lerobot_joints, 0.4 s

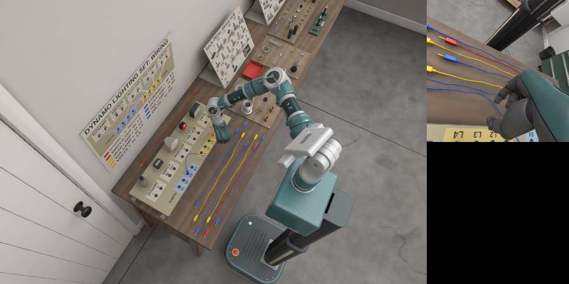R joints 89 48 -125 83 -58 70 42, 463 -246 80, 17 3 -99, -91 38 -14, 13, tips 15 27 124, 15 67 126, 6 44 73, -10 40 66, -21 39 59. Torso joints 878. Base. Camera 161 444 1482, 21 -41 -89, -87 -49 2
{"j1.pos": 89.1, "j2.pos": 47.8, "j3.pos": -124.7, "j4.pos": 83.3, "j5.pos": -58.2, "j6.pos": 70.3, "j7.pos": 41.7, "grip.pos": 14, "thumb_x.pos": 14.9, "thumb_y.pos": 27.1, "thumb_z.pos": 124.0, "index_x.pos": 15.3, "index_y.pos": 66.8, "index_z.pos": 125.5, "middle_x.pos": 6.0, "middle_y.pos": 43.8, "middle_z.pos": 73.4, "ring_x.pos": -9.8, "ring_y.pos": 40.3, "ring_z.pos": 65.9, "little_x.pos": -21.0, "little_y.pos": 39.1, "little_z.pos": 59.2, "t1.pos": 878.4, "forward.pos": 0.0, "left.pos": 0.0, "turn_left.pos": 0.0}

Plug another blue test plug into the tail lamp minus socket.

{"j1.pos": 82.4, "j2.pos": 40.7, "j3.pos": -125.6, "j4.pos": 74.8, "j5.pos": -79.2, "j6.pos": 86.8, "j7.pos": 45.5, "grip.pos": 14, "thumb_x.pos": 15.0, "thumb_y.pos": 27.0, "thumb_z.pos": 124.0, "index_x.pos": 15.1, "index_y.pos": 66.4, "index_z.pos": 125.5, "middle_x.pos": 5.7, "middle_y.pos": 44.1, "middle_z.pos": 73.3, "ring_x.pos": -9.9, "ring_y.pos": 40.4, "ring_z.pos": 65.5, "little_x.pos": -20.9, "little_y.pos": 39.1, "little_z.pos": 59.6, "t1.pos": 879.0, "forward.pos": 0.0, "left.pos": 0.0, "turn_left.pos": 0.0}
